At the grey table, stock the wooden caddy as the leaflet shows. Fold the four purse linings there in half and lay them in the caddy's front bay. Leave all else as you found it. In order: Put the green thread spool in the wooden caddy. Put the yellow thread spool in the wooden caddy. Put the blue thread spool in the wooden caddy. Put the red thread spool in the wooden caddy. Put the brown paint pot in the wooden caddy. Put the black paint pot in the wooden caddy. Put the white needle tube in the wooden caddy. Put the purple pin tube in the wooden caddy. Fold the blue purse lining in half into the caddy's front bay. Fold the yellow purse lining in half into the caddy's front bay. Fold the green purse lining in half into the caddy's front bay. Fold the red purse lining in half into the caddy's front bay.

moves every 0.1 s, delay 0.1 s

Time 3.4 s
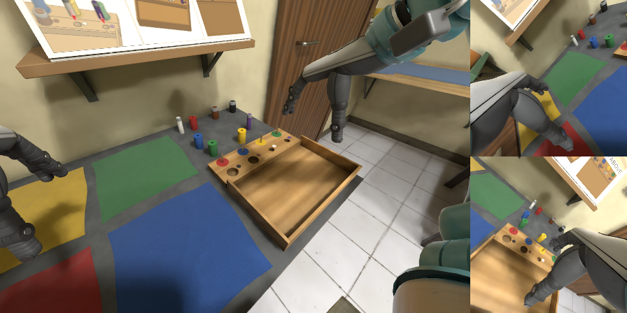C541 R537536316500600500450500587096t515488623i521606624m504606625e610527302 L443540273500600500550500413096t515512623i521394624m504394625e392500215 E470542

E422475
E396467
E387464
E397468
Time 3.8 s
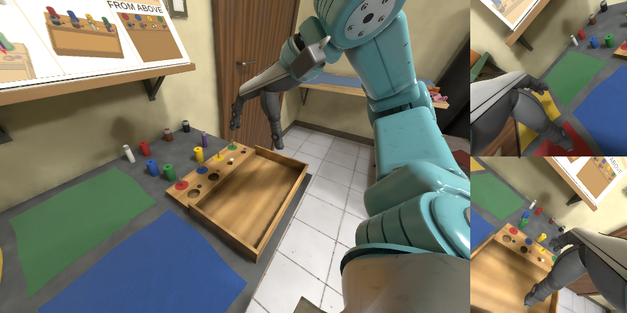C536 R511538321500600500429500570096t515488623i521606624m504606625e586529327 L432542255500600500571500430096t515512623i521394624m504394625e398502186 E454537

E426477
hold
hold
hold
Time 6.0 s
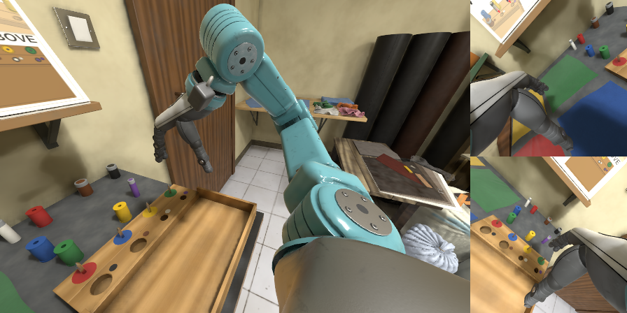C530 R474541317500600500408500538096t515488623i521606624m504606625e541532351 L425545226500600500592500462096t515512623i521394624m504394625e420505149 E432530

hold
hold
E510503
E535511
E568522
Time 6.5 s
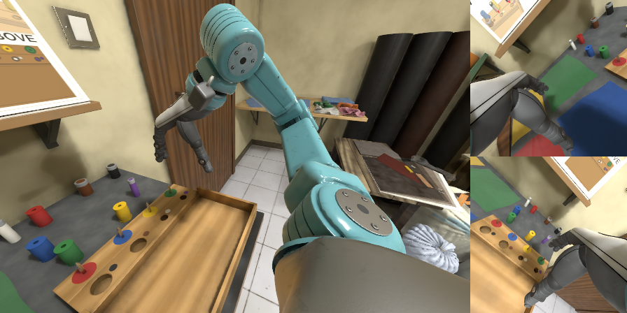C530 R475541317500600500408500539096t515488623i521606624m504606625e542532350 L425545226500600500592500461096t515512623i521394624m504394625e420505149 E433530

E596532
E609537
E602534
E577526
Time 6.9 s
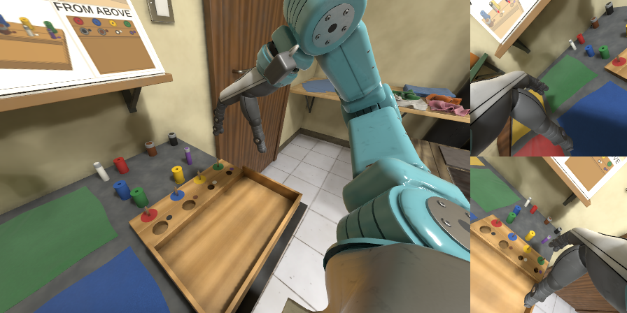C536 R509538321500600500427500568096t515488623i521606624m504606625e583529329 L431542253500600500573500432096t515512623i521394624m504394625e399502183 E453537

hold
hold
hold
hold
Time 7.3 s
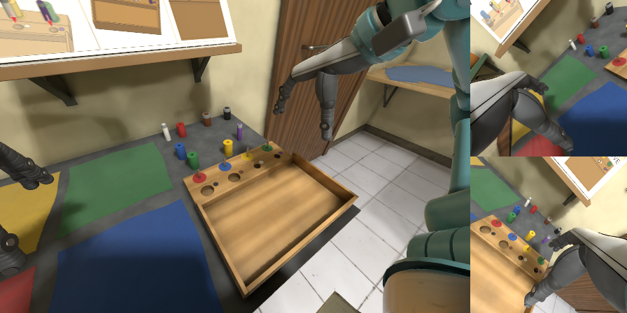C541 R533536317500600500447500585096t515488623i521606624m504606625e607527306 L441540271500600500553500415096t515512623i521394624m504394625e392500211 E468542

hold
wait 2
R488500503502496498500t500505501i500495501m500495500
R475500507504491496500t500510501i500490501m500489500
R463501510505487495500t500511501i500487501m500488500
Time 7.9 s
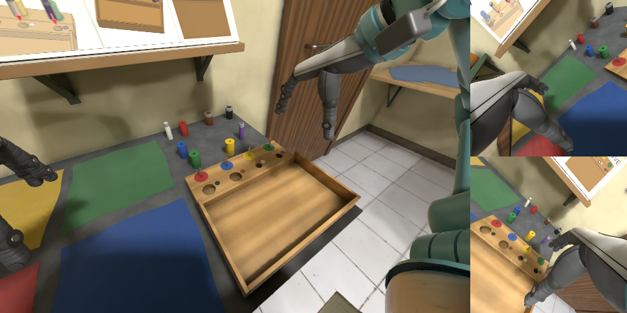C542 R532536317501600501446500584096t515489623i521604625m504605625e606526306 L441540272500600500553500415096t515512623i521394624m504394625e392500212 E468542

R459502510506485494500t500513500i500488500m500488500
R458503510507484494500t500512500i500489500m500488500
R460503510507483495500t500504500i500499500m500498500
R462504510507483496500t500513500i500492500m500495500
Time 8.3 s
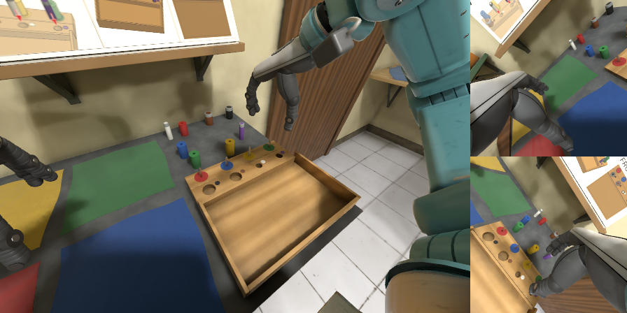C542 R517536322509599510430499571068t515505624i521587626m504589625e592524316 L441540272500600500553500415096t515512623i521394624m504394625e392500212 E468542

R464505509507483496500t500501500i500501500m500499500
R466505508507484497500t500509500i500494500m500496500
R468506508507484497500t500497500i500501500m500498500e480501507
R470507508507484498500e483501505
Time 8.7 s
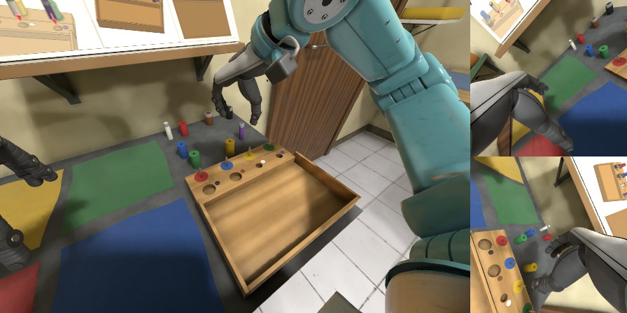C542 R501538326511597522414498552058t515512625i521584626m504586625e579524322 L441540272500600500553500415096t515512623i521394624m504394625e392500212 E468542

R471507507507483498500
R474508507506483498500
R476509506506484498500
R478510506506484499500
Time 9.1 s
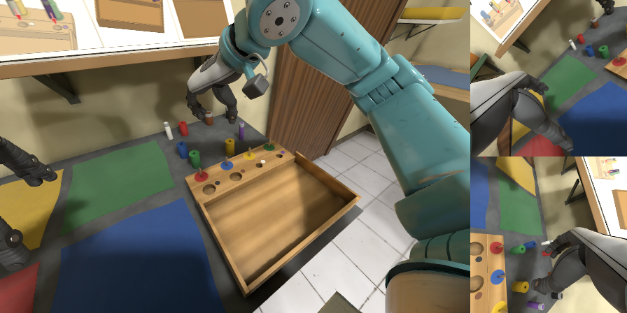C542 R489541330508594533404498529060t515510625i521585626m504584625e572525324 L441539272500600500553500415096t515512623i521394624m504394625e392500212 E468542

R479511505506483500500
R482512505506483500500
R484513504506484500500
R485513504506484500500
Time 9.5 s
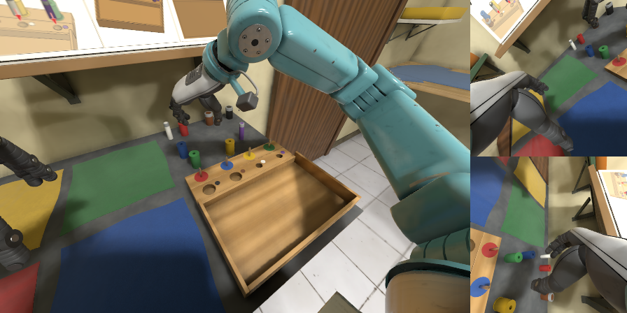C542 R480545332500591542400498506060t515509625i521585626m504584625e569529325 L441539272500600500553500415096t515512623i521394624m504394625e392500212 E468542

R487514503505483500500
R490514503505483500500
R492515503505484500500
R493516502504484501500
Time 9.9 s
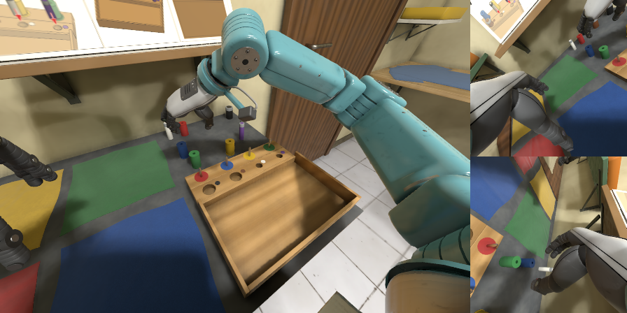C542 R474551334490587548402499481060t515509625i521585626m504584625e569534326 L441540272500600500553500415096t515512623i521394624m504394625e392500212 E468542

R495517502504483501500
R497518502504483501500
R499519501503484501500e509509498
R500522500503486501500
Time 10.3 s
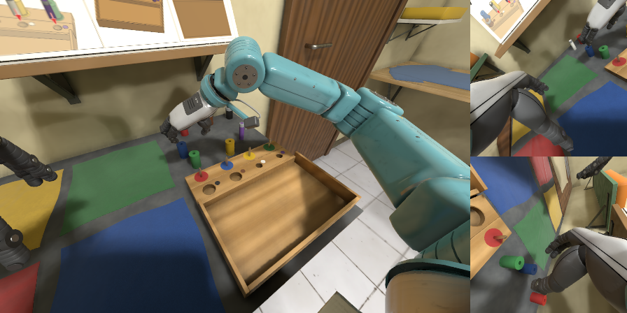C542 R471558335477584549409499458060t515509625i521585626m504584625e571539325 L441540272500600500553500415096t515512623i521394624m504394625e392500212 E468542

R501523500502490501500
R501516500501494500500
hold
R500501500500500500500
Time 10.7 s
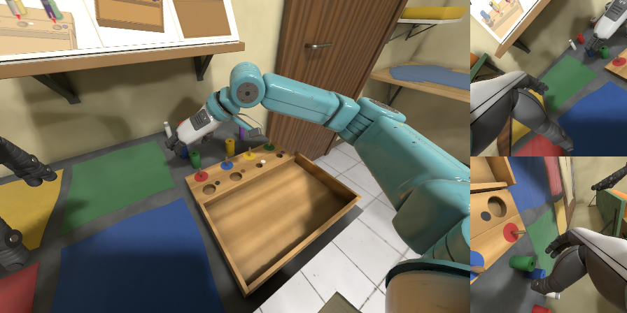C542 R471566335469582548416500445060t515509625i521585626m504584625e574543324 L441539271500600500553500415096t515512623i521394624m504394625e392500212 E468542

R500500500
hold
R500503500
R500510499
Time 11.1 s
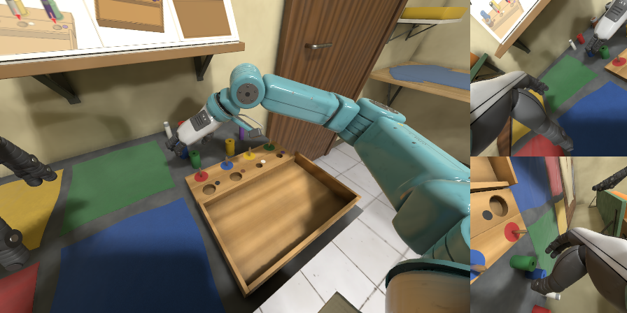C542 R471566335468582548417500445060t515509625i521585626m504584625e574543324 L441539271500600500553500415096t515512623i521394624m504394625e392500212 E468542

R501515499
R501516499
R501516499
R501516500
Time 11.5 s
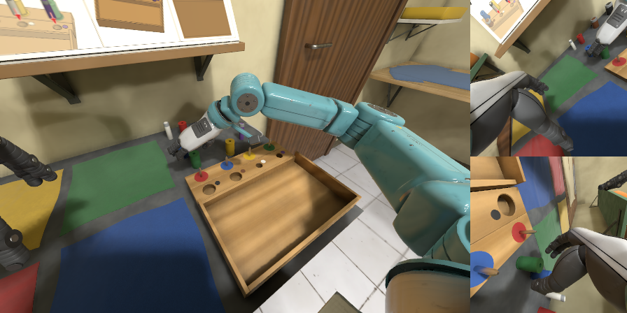C542 R471571334468582548417500445060t515509625i521585626m504584625e575546324 L441539271500600500553500415096t515512623i521394624m504394625e392500212 E468542

R501513500
hold
hold
hold
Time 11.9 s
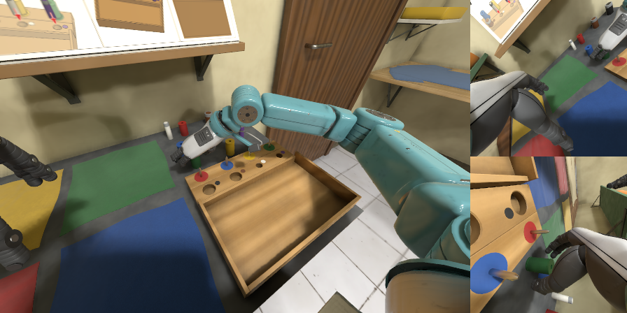C542 R472576334468582548417500445060t515509625i521585626m504584625e576548323 L441539271500600500553500415096t515512623i521394624m504394625e392500212 E468542

Rt500504500i500496500m500495500
hold
Rt500504500i500496500m500495500
Rt500504500i500495500m500495500
Rt500504500i500495500m500495500
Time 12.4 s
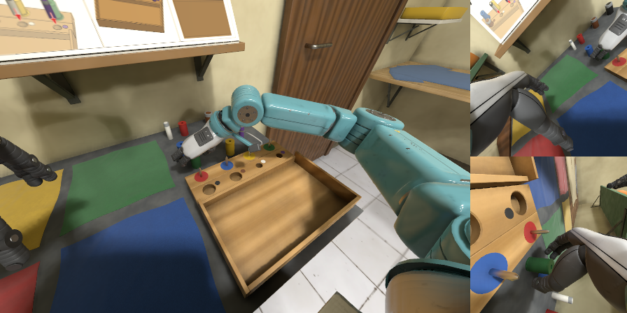C542 R472576334468582548417500445052t515513625i521581626m504579625e576548323 L441539271500600500553500415096t515512623i521394624m504394625e392500212 E468542

Rt500504500i500495500m500495500
Rt500504500i500494500m500495500
Rt500504500i500494500m500495500
Rt500504500i500494500m500495500
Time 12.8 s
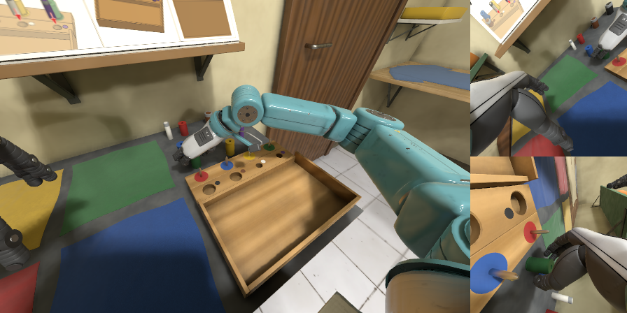C542 R472576334468582548417500445041t515518625i521574626m504573625e576548323 L441539271500600500553500415096t515512623i521394624m504394625e392500212 E468542

Rt500505500i500493500m500495500
Rt500505500i500493500m500495500
Rt500505500i500493500m500495500
Rt500506500i500493500m500495500
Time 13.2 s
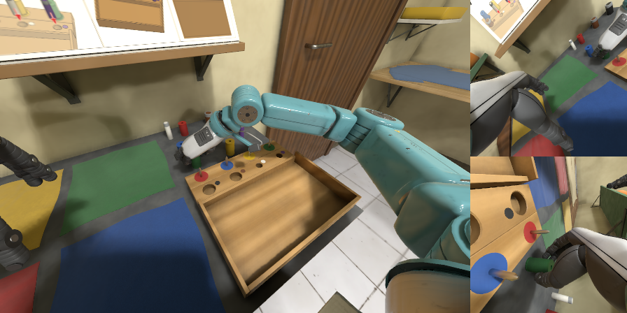C542 R472576334468582548417500445028t515523625i521566626m504567625e576548323 L441539271500600500553500415096t515512623i521394624m504394625e392500212 E468542

Rt500501500i500498500m500495500
Ri500499499m500494500
R500501500t500508498i500493498m500499499
Rt501514497i500491497m500499498
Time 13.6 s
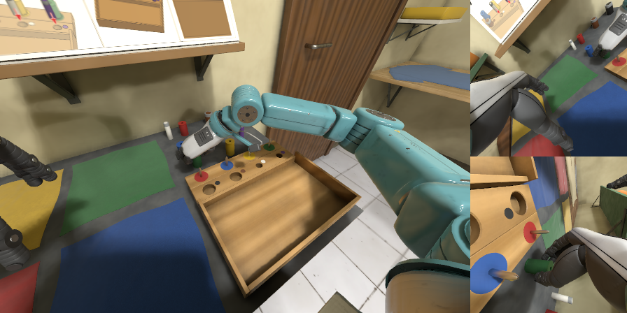C542 R472576334468582548417500445025t515523625i521563626m504562626e576548323 L441539271500600500553500415096t515512623i521394624m504394625e392500212 E468542

Rt501517496i499489497m500498498
Rm500496498
hold
Rt502515497
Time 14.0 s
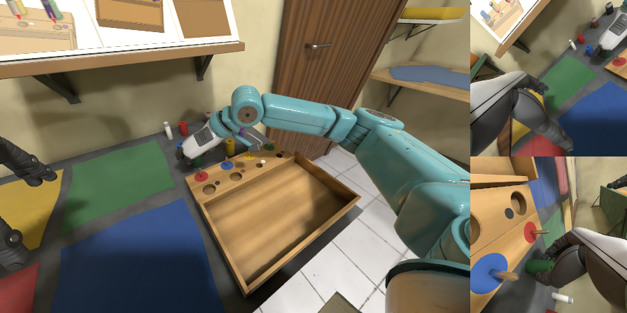C542 R472576334468582548417500445023t514524625i521562626m504562625e576548323 L441539271500600500553500415096t515512623i521394624m504394625e392500212 E468542

hold
hold
R500486500
R501471500
R504462501
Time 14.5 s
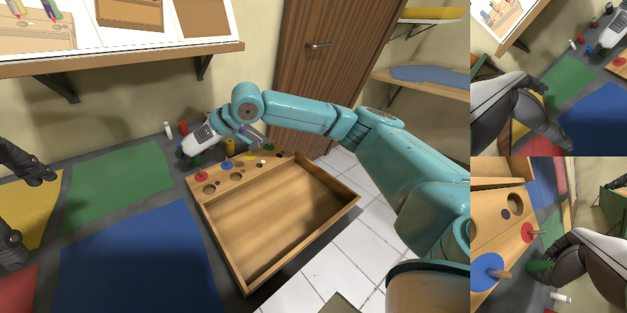C542 R472573334468582548417500445023t515525625i521562626m504562625e575547323 L441539271500600500553500415096t515512623i521394624m504394625e392500212 E468542

R511463503
R527468508e521484495
R542475511e535487489
R548485512500499500500e541493484
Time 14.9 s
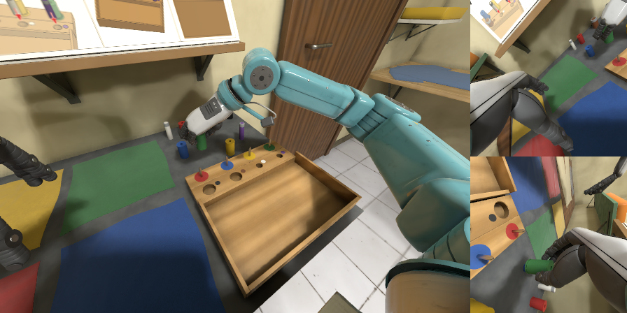C542 R480558337468582548417500445023t515525625i521562626m504562625e579541323 L441539271500600500553500415096t515512623i521394624m504394625e392500212 E468542

R547495512e539497482
R546500513499498500500
R547501513499497500500
R549500513499497499500
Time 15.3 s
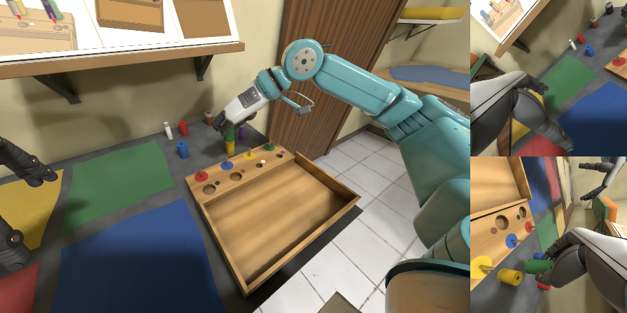C542 R499556341467582547418499443023t515525625i521562626m504562625e595539316 L441540272500600500553500415096t515512623i521394624m504394625e392500212 E468542

R549500513499498499500
R547502513
R544505512500499499500
R536508509
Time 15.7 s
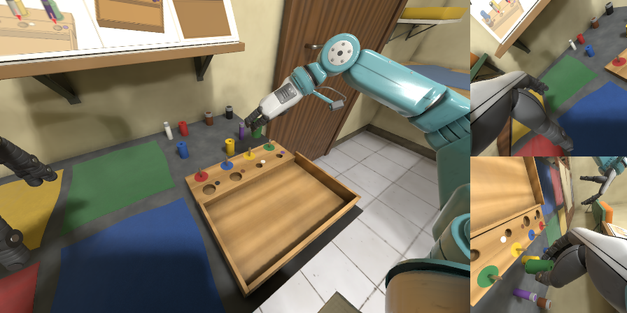C542 R520557347466583545420499441023t515525625i521562626m504562625e608538306 L441540272500600500553500415096t515512623i521394624m504394625e392500212 E468542

R527511507
R515509504
hold
hold
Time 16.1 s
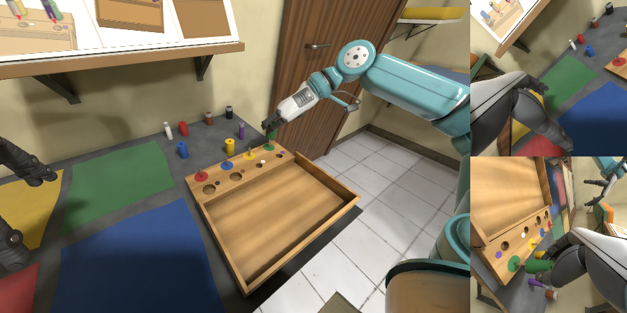C542 R529560349466583545420500440023t515525625i521562626m504562625e614536299 L441540272500600500553500415096t515512623i521394624m504394625e392500212 E468542

hold
hold
R499501500498500499500
R499502501497500498500
R499504501497500499500
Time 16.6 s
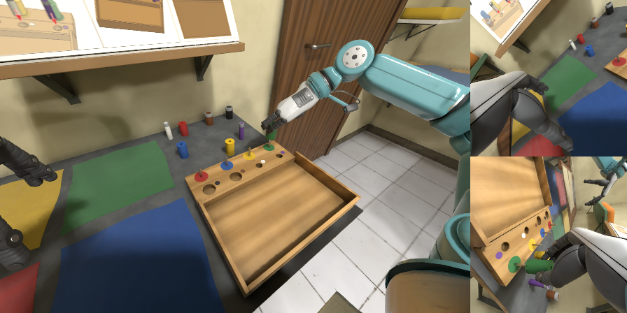C542 R529561349467584543420500440023t515525625i521562626m504562625e614536300 L441540272500600500553500415096t515512623i521394624m504394625e392500212 E468542

R500506500
R500507500
R500507500
R500506500
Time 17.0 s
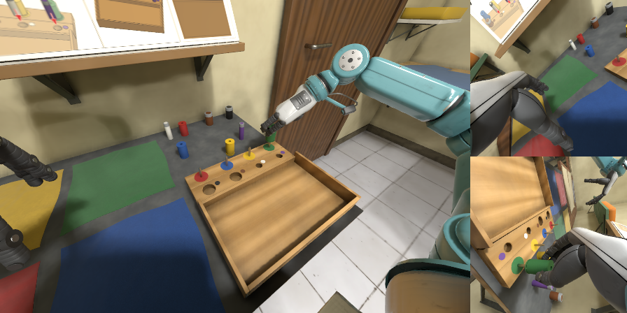C542 R529563349467585542420499440023t515525625i521562626m504562625e613537300 L441540272500600500553500415096t515512623i521394624m504394625e392500212 E468542

R500505500t503515496m500497499
R500503500
hold
hold
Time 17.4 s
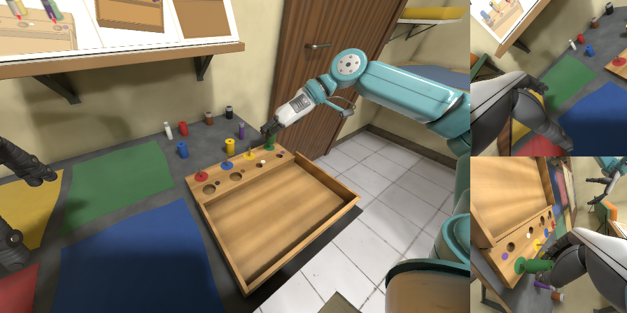C542 R529565349467585542420499440023t515525625i521563626m504562625e613537300 L441540272500600500553500415096t515512623i521394624m504394625e392500212 E468542

hold
R500506500
R500511500500501499500
R500514500
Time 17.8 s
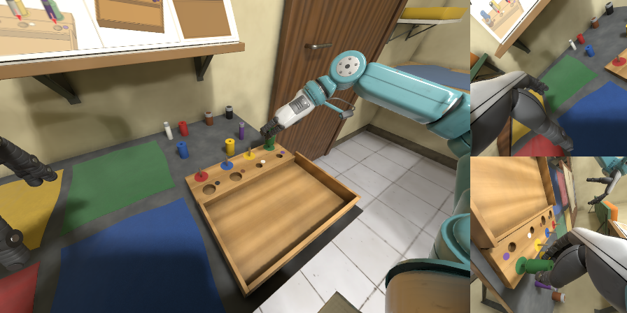C542 R529566349468585542420499440023t515525625i521563626m504562625e614537300 L441540272500600500553500415096t515512623i521394624m504394625e392500212 E468542

R500512500
R500508500
hold
hold
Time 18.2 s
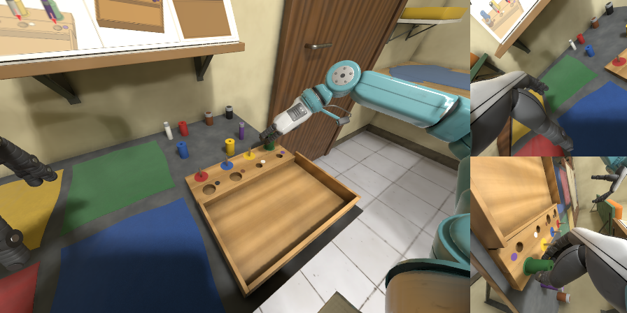C542 R529570349469585542419499441023t516525625i521563626m504562625e614537299 L441540272500600500553500415096t515512623i521394624m504394625e392500212 E468542

hold
Rt501507499i500494499m500498500
Rt501500500i500499500m500499500
Rt500499500i500501500m500501500
Rt500499500i500502500m500502500
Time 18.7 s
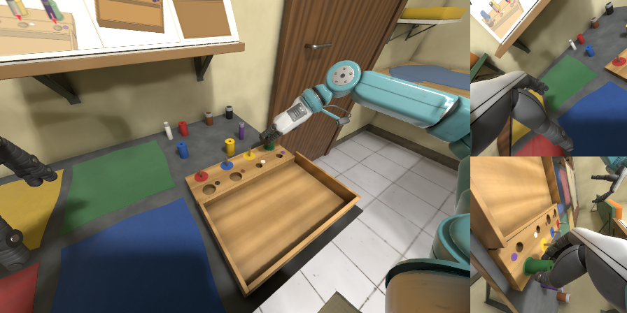C542 R529570349469585542419499441025t516523625i521563627m504563626e614537299 L441540272500600500553500415096t515512623i521394624m504394625e392500212 E468542

Rt500499500i500502500m500503500
Rt500498500i500503500m500503500
Rt500493500i500511499m500509500
Rt500488500i500515499m500514500
Rt500489500i500514499m500514500
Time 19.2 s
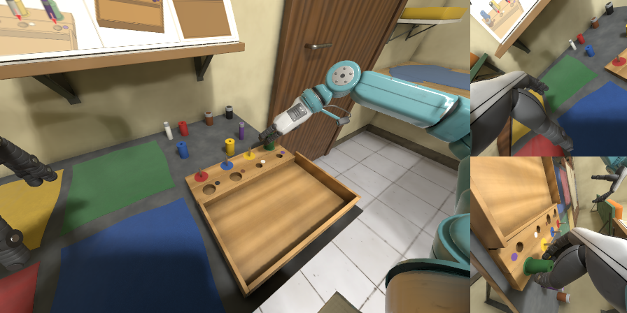C542 R529570349469585542419499441033t516520625i521569626m504568626e614537299 L441540272500600500553500415096t515512623i521394624m504394625e392500212 E468542

Rt500494500
Rt500499500
hold
hold
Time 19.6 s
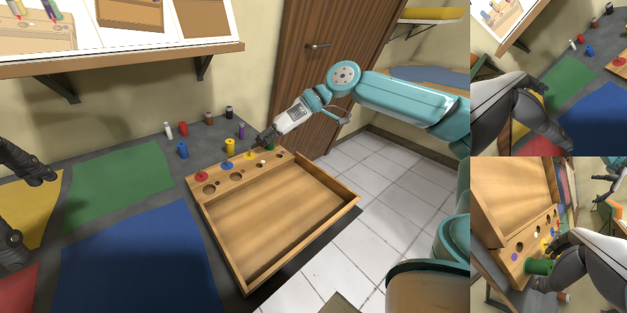C542 R529570349469585542419499441056t515511625i521583625m504582626e614537299 L441540272500600500553500415096t515512623i521394624m504394625e392500212 E468542

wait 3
R500491500
R500482500
R496476500
R489476499
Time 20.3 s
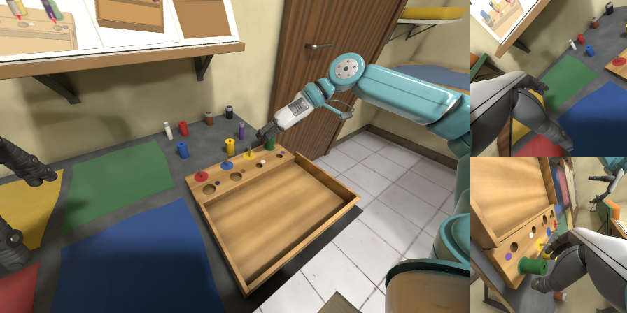C542 R529566349469585542419500441056t515511625i521583625m504582626e614537300 L441540272500600500553500415096t515512623i521394624m504394625e392500212 E468542

R474481500501500500500
R461490500501501501500e476504523
R452498500502502502500e474504523
R452503499504503502500i500499500
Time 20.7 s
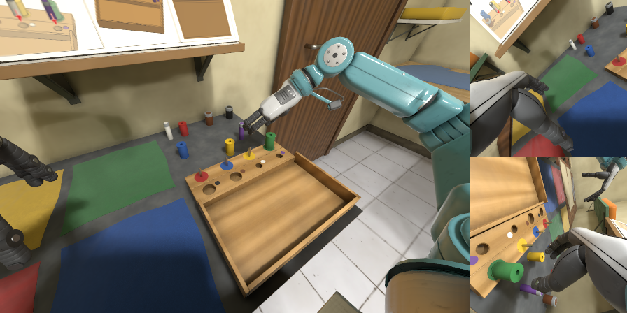C542 R517559349468585543419500442056t515511625i521583625m504582626e607539307 L441540272500600500553500415096t515512623i521394624m504394625e392500212 E468542

R457509499504503502500
R465514499
R476524500
R487532500
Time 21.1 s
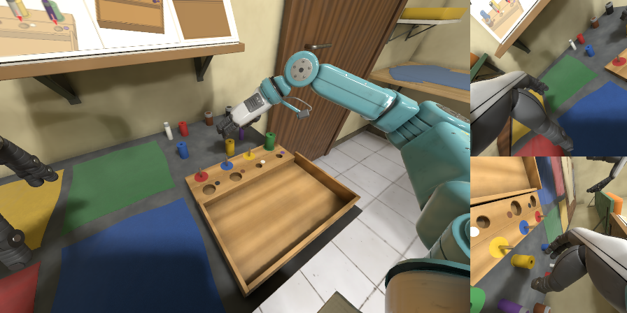C542 R501563349468582548417500444056t515511625i521582625m504582626e597541315 L441540272500600500553500415096t515512623i521394624m504394625e392500212 E468542

R495531500
R499524500
R500515500
R500509500
